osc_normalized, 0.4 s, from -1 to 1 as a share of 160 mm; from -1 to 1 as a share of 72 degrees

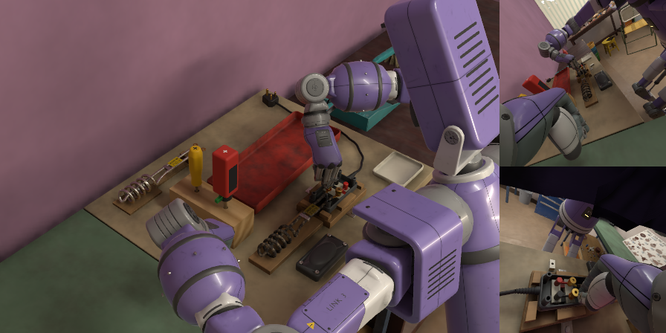R 436 -37 908, -2 4 -100, -92 39 3, 0, tips 14 46 121, 17 52 123, 7 45 63, -11 43 56. L 329 360 981, 0 0 -100, -36 93 0, 0, tips 21 -44 80, 17 -46 124, 6 -44 75, -10 -40 66. Base. Camera -335 856 1926, 58 -50 -64, -64 -77 2

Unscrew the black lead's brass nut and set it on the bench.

[0.000, 0.000, 0.000, 0.000, 0.000, 0.000, 1.00, -0.014, -0.095, 0.019, -0.014, 0.085, 0.026, 0.000, 0.000, 0.000, 0.000, 0.000, 0.000, 0.000, 0.000, 0.000, 0.000, 0.000, 0.000, 1.00, 0.000, 0.000, 0.000, 0.000, 0.000, 0.000, 0.000, 0.000, 0.000, 0.000, 0.000, 0.000, 0.000, 0.000, 0.000]
